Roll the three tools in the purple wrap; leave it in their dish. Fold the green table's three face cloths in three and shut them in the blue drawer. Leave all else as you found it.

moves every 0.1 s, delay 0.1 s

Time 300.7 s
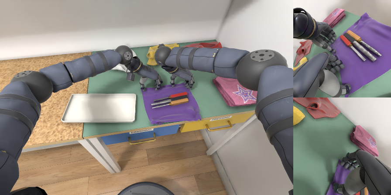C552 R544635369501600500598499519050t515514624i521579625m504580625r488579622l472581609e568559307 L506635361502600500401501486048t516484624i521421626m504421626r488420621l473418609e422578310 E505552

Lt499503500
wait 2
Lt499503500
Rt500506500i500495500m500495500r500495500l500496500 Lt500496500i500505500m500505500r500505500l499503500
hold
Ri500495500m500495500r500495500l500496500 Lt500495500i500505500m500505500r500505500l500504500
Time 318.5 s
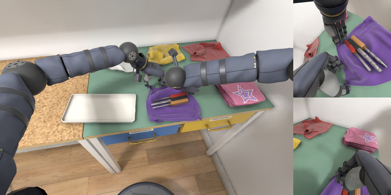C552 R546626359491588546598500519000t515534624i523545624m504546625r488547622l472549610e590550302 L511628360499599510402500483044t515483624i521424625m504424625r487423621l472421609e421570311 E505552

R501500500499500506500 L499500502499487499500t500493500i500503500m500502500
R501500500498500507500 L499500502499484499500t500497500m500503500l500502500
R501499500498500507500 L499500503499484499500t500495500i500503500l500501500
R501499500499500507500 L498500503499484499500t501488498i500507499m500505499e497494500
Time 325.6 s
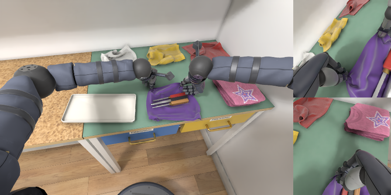C552 R546626359455581538589542517000t515534624i523545624m504546625r488547622l472549610e607553292 L508633363501600501474501403000t515457625i523448626m504455625r487453622l472451610e425574311 E505552

L498492492504499499500
L498492492505499498500
L498493491505499498500
L498493490505499497500
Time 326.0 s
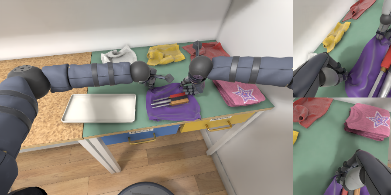C552 R546626359455581538589542517000t515534624i523545624m504546625r488547622l472549610e607553292 L507630360503600508476508403000t515457625i523448626m504455625r487453622l472451610e422574310 E505552

L498493491506499497500
L499493491506498497500
L500493490505498496500
L499494490505499496500
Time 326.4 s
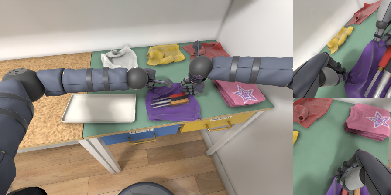C552 R546626359455581538589542517000t515534624i523545624m504546625r488547622l472549610e607553292 L507626356508598517479519404000t515457625i523448626m504455625r487453622l472451610e418576308 E505552

L499497494
L500499498
hold
hold
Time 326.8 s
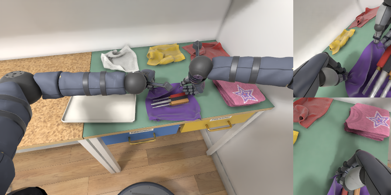C552 R546626359455581538589542517000t515534624i523545624m504546625r488547622l472549610e607553292 L506625355510598520480522404000t515457625i523448626m504455625r487453622l472451610e417576308 E505552

hold
R500499498501500501500 L500498493502499499500e499499500
R501499496502501501500 L501496487504498498500e499499500
R502498494503502501500 L501496484504498499500e499503499
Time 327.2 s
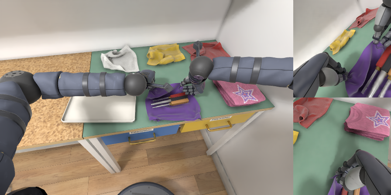C553 R547626358455580540589542517000t515534624i523545624m504546625r488547622l472549610e608553292 L507624352511597523481525405000t515457625i523448626m504454625r487453622l472451610e416576308 E505552

R502499494503501500500 L501497484504499499500
R502500495503501500500 L502500484504498498500
R502501495503501501500 L501502484505498499500
R502501494503502501500 L501503484505498499500
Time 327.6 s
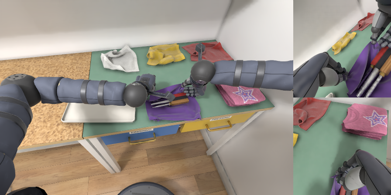C553 R547625356455577544589542517000t515534624i523545624m504546625r488547622l472549610e610554290 L507624345512595530484531406000t515457625i523448626m504454625r487453622l472451610e416579307 E505552

R502501494503502501500 L502505484505497499500
R501502494503501500500 L502507485505497499500
R501502495503501500500 L502507486505498499500e506509499
R502502495502501501500 L501506488504499500500e505506499
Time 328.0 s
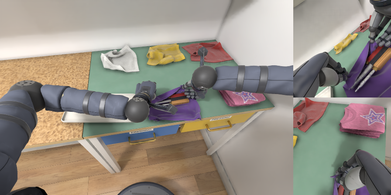C552 R548626354455575549589542517000t515534624i523545624m504546625r488547622l472549610e612555289 L508626339512592537488539409000t515457625i523448626m504454625r487453622l472451610e419584306 E505552

R502502496502501501500 L501506489503499500500e505506499
R501502496502501500500 L502507490503499500500
R501502496502501500500 L502507491503499501500
R501502497502502501500 L501508492503499501500
